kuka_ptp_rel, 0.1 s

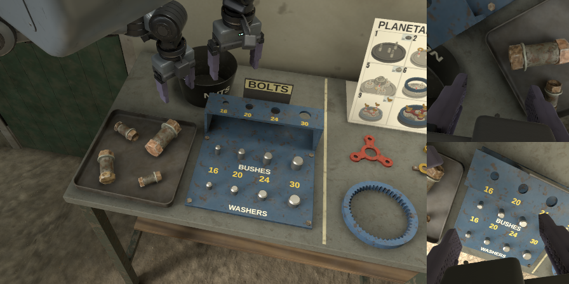R joints 75 9 -110 101 -70 -18 116, 336 -5 262, 0 0 -100, 91 -42 0, 94. L joints -18 12 -23 110 -37 -86 -36, 261 121 161, 3 1 -100, -99 15 -3, 71. Torso joints 747. Base. Camera -185 -409 804, 46 42 -78, 67 -74 1

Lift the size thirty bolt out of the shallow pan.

L: PTP_REL {A1 0.79, A2 1.85, A3 -1.64, A4 -0.54, A5 -3.57, A6 1.53, A7 -3.95}
